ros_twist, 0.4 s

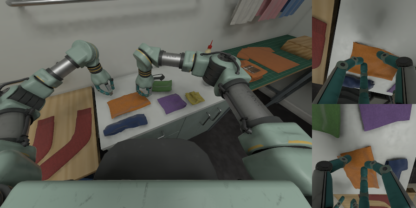R 527 65 507, 8 9 -99, -95 30 -5, 25, tips 0 -43 147, 8 5 147, -8 5 147. L 537 278 508, -2 -6 -100, 98 -21 -1, 26, tips 0 43 147, 8 -5 147, -8 -5 147. Base. Head 0 52. Camera 102 2 953, 62 0 -79, 0 -100 0

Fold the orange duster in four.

right_twist: {linear: {x: -0.048, y: 0.053, z: -0.004}, angular: {x: 0.04, y: -0.02, z: -0.37}}
right_gripper: {position: 0.025}
right_thumb: {thumb_x: 0.000, thumb_y: 0.000, thumb_z: 0.000}
right_index: {index_x: 0.000, index_y: 0.000, index_z: 0.000}
right_middle: {middle_x: 0.000, middle_y: 0.000, middle_z: 0.000}
left_twist: {linear: {x: 0.009, y: -0.025, z: -0.007}, angular: {x: -0.04, y: 0.05, z: -0.39}}
left_gripper: {position: 0.025}
left_thumb: {thumb_x: 0.000, thumb_y: 0.000, thumb_z: 0.000}
left_index: {index_x: 0.000, index_y: 0.000, index_z: 0.000}
left_middle: {middle_x: 0.000, middle_y: 0.000, middle_z: 0.000}
cmd_vel: {linear: {x: 0.000, y: 0.000}, angular: {z: 0.000}}
head: {pan: 0.00, tilt: 0.00}
